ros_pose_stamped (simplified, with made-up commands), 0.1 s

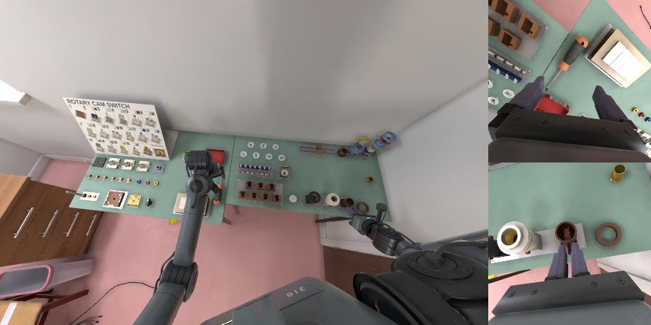R 132 -506 52, 50 -25 -83, -44 -90 0, 13. L 461 46 126, 0 0 -100, 0 100 0, 94. Base. Camera 215 -19 821, 37 -13 -92, -33 -94 0
right_pose: {position: {x: 0.1316, y: -0.5065, z: 0.0524}, orientation: {x: 0.932, y: -0.216, z: 0.285, w: 0.066}}
right_gripper: {position: 0.0128}
left_pose: {position: {x: 0.4612, y: 0.0457, z: 0.1260}, orientation: {x: 0.000, y: 1.000, z: 0.000, w: 0.000}}
left_gripper: {position: 0.0940}
base: {forward: 0.0000, left: 0.0000, turn_left: 0.000}

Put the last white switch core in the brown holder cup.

right_pose: {position: {x: 0.1307, y: -0.5062, z: 0.0524}, orientation: {x: 0.933, y: -0.216, z: 0.281, w: 0.065}}
right_gripper: {position: 0.0208}
base: {forward: 0.0000, left: -0.0001, turn_left: 0.000}
